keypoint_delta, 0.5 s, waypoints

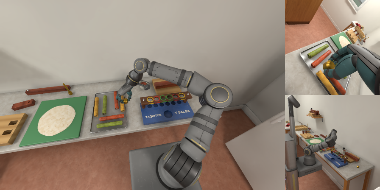R -92 487 371, 1 100 0, -92 1 -38, 20, tips 13 22 104, 17 55 105, 3 54 105. Base. Head -10 50. Camera 630, 0 77 64, 100 0 0

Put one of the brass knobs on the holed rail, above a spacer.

R560500520481500503519500497t501515496i500490497m500495498 B500500500 E505501
